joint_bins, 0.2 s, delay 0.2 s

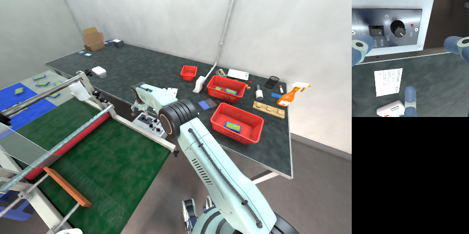R joints -28 60 44 -6 48 3, 658 361 107, 30 15 -94, 84 43 34, 94, tips 0 -57 147, 47 27 147, -47 27 146. Torso joints 241. Base. Head -7 50. Camera 50 200 734, 64 -8 -77, -13 -99 0

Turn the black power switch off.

128 128 128 128 129 128 167 128 128 128 128 128 128 128 128 128 128 128 128 128 128 128
